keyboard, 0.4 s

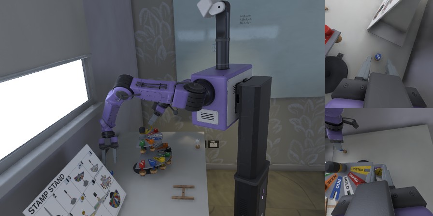R -101 512 1309, -59 81 3, 5 0 100, 20. L -311 631 1093, 7 81 -58, -99 0 -13, 43. Base. Camera 730, -2 31 95, 100 7 0

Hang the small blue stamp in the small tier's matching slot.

R> a9 f5 s23 x20 L> d4 f23 s14
